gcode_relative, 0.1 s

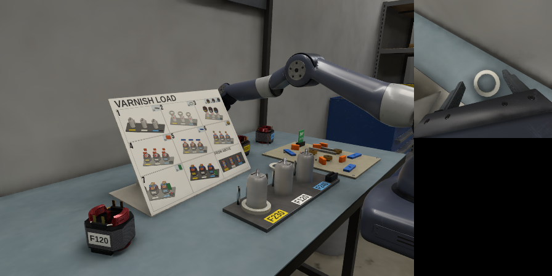R 813 51 44, 36 41 -84, 75 -66 0, 88. Base. Camera 4 785 331, 69 -68 -25, -70 -72 0

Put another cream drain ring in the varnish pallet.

G91 G1 X-0.4 Y0.0 Z-4.9
